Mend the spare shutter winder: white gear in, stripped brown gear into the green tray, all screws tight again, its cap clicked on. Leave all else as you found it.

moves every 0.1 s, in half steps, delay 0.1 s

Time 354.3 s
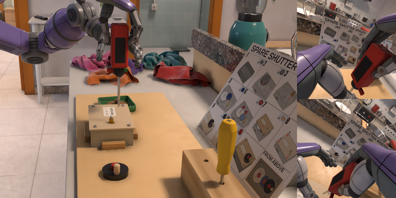C519 R483541475501600499599499511036t513519625i522569625m504571626r487570620e453498397 L482555483510554417401500488085t515503625i521404626m504403625r488402622e401567562

Rt503543483 L507524454500490500500
L508522461
L515516478
L522508494
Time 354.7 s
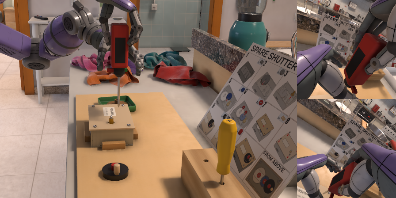C519 R483541475501600499599499511036t513519625i522569625m504571626r487570620e453498397 L483559475515554417402500482085t515503625i521404626m504403625r488402622e405572557

L525502501
L525500504
L517498504
Rt504543483r502491497 L504500502
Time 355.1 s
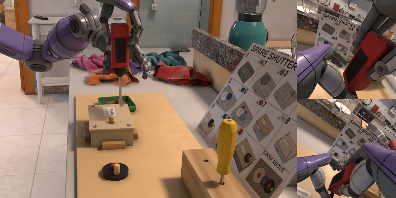C519 R484541475501600499599499511036t513519625i522569625m504571626r487570620e453498397 L488560475515554417402500482088t515507624i521404626m504403625r488402622e408572554

L489500499t501496500
L475498499
L473488511
L477480529t500501500e480480529
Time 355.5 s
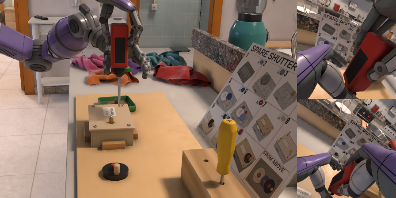C519 R483542475501600499599499511036t514519625i522569625m504571626r487570620e453498397 L487560475515554417402500482084t515502624i521404626m504403625r488402622e407572555

L485472540
L488470543
L493480528
hold
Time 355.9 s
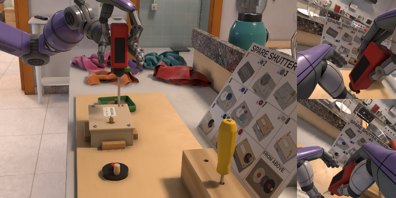C519 R483541475501600499599499511036t514519625i522569625m504571626r487570620e453498397 L483555482515554417402500482085t515503624i521404626m504403625r488402622e403568561

hold
hold
R529496466 L486510532515500502500
R557496432500498500500 L473520562531498504500
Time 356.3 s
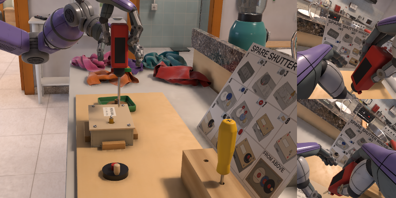C519 R484541474501600499599499512036t514519625i522569625m504570626r487570620e453498397 L482554484515555418402500482085t515503624i521404626m504403625r488402622e402567562

R569496413 L469522574538498506500
R569496413e486518434 L468522572538500509500
R571496414500498500500e484516441 L468524575539500508500
R569496416 L468526575539500508500
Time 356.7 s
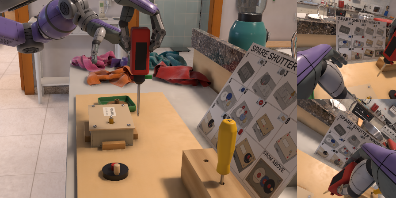C519 R499541457501600499599500512036t514519625i522569625m504570626r487570620e452502384 L475560500512576436402500481085t515503624i521404626m504403625r488402622e395560569

R568496417 L470524571539500508500
R569496416499498499500 L470524571539500508500
R569496416 L468524572539500508500
R568496417500498500500 L468526575539500508500
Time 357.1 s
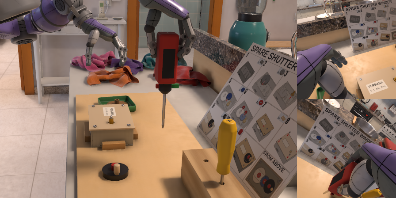C519 R514541439501600499599500514036t514519625i522569625m504570626r487570620e449507374 L469566516508591460402500481085t515503624i521404626m504403625r488402622e387553575

R565498422 L468526572538500509500
R559498431 L470526571536500507500
R553500439500500497500 L470526571538500506500
R545504448t504544483 L471526567536500507500
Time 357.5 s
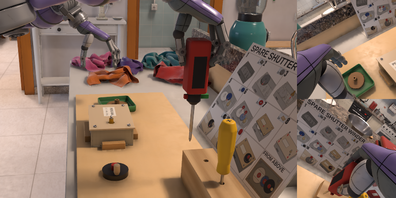C519 R527541423500600499599500515036t514519625i522569625m504570626r487570620e449510370 L462572533503599486402500481085t515503624i521404626m504403625r488402622e379548578

R531514466e501506499 L481516542524500505500
R518524484e500506497 L494506514
R506518495
L500500500
